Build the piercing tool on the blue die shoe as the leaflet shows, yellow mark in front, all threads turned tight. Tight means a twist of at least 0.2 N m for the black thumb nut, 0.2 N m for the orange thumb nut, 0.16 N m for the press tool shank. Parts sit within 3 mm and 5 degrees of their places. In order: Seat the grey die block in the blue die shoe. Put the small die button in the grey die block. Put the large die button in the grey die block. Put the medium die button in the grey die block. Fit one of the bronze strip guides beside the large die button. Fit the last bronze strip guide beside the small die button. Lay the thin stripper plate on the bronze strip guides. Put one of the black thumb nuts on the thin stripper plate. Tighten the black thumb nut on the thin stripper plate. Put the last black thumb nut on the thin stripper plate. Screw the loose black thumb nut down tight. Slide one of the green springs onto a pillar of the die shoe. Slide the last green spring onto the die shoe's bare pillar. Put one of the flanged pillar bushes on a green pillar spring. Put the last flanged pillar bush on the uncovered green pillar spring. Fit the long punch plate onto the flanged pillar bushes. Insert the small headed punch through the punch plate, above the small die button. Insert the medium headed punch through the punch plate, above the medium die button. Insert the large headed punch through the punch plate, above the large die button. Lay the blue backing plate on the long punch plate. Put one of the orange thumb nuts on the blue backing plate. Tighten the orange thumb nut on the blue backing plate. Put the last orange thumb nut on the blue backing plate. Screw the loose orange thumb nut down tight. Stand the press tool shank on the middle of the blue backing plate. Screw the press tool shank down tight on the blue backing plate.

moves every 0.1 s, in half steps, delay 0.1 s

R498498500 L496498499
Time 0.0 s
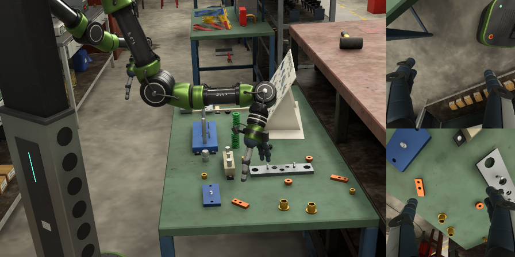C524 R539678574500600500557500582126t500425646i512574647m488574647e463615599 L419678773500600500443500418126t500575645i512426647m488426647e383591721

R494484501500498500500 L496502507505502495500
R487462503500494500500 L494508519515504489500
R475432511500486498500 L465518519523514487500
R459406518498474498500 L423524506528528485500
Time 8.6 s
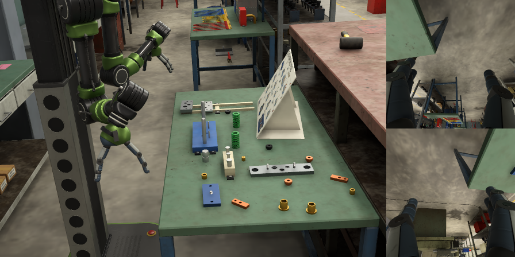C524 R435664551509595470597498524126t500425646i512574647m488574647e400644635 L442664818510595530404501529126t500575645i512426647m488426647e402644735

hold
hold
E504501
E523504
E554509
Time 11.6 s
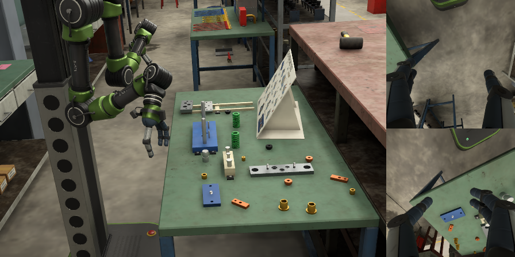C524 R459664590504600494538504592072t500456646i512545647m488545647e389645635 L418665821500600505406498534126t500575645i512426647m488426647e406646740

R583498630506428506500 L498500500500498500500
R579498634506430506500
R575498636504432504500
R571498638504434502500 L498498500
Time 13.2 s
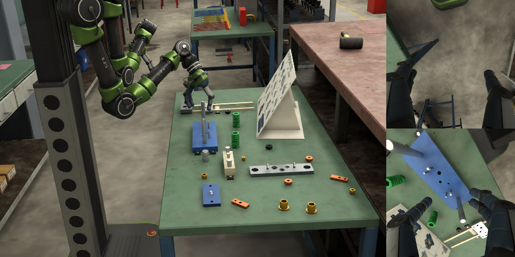C524 R495667690500600499415500553072t500455646i512544647m488544647e421643645 L418665821499600505405498532126t500575645i512426647m488426647e406646740

R486520652502464500500
R480522653504466500500
R476526651504468500500
R472530649504470500500
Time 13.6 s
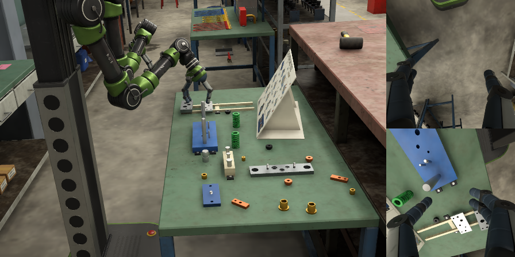C524 R493671717500600499406500534072t500455646i512544647m488544647e425640656 L418665822499600505405498532126t500575645i512426647m488426647e406646740

R468534647502470500500
R464538645502472500500
R461544641502474500500
R463552631504478500500
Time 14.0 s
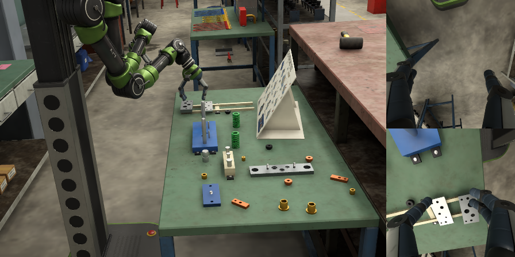C524 R488677742500600498401500517072t500455646i512544647m488544647e427634669 L418665822499600505405498532126t500575645i512426647m488426647e406646740

R467558615504482500500
R476558583504488500500
R485552548
R492534520
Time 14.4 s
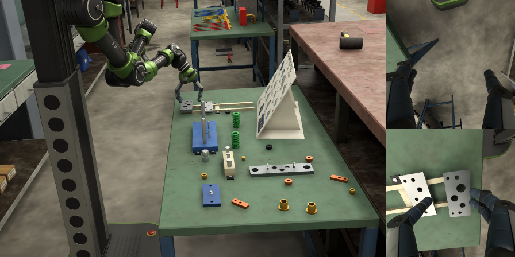C524 R483687760500600499400500507072t500455646i512544647m488544647e428626682 L418665822499600505405498532126t500575645i512426647m488426647e406646740

R496516506
hold
hold
hold
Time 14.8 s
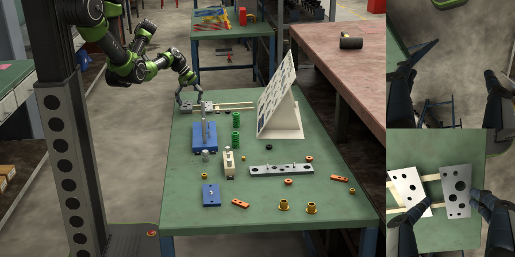C524 R482690762500600500400500507072t500455646i512544647m488544647e429624685 L418665821499600505405498532126t500575645i512426647m488426647e406646740

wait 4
R500498496 L498498496
hold
hold
hold
R486502498500498500500
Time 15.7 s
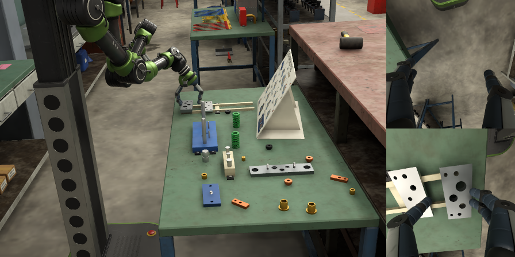C524 R483690761500600500400500507072t500455646i512544647m488544647e429624684 L418665821499600505405498532126t500575645i512426647m488426647e406646740

R474506499500496500500
R474514499
R482518498
hold
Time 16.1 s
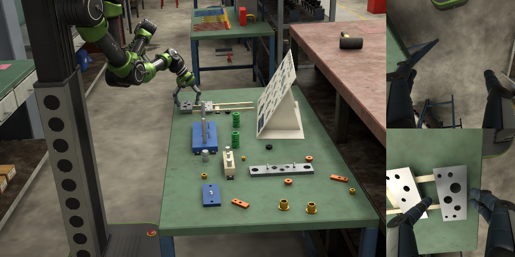C524 R480691762500600500400500505072t500455646i512544647m488544647e427625684 L418665821499600505405498532126t500575645i512426647m488426647e406646740

hold
R498500500
hold
Rt500505500i500495500m500495500
hold
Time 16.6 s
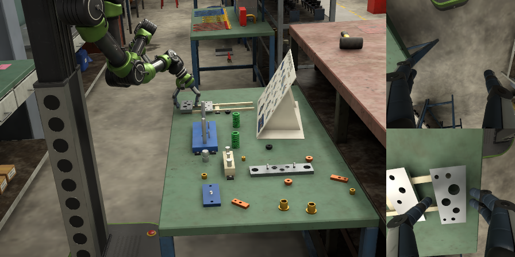C524 R479693762500600500400500505072t500455646i512544647m488544647e427625684 L418665821499600505405498532126t500575645i512426647m488426647e406646740

Rt500505500i500495500m500495500
Rt500505500i500495500m500495500
Rt500505500i500495500m500495500
Rt500505500i500495500m500495500
